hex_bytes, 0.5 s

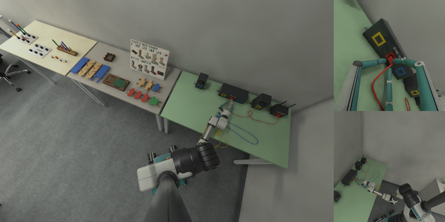R 607 1059 553, 51 19 84, 79 -48 -37, 24, tips 0 -18 200, 15 9 199, -16 9 200. Base. Camera 1099, 0 92 40, 100 0 0

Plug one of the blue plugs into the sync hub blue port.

90A8934B891C6187F4DCD800800800800800800800800800800800800
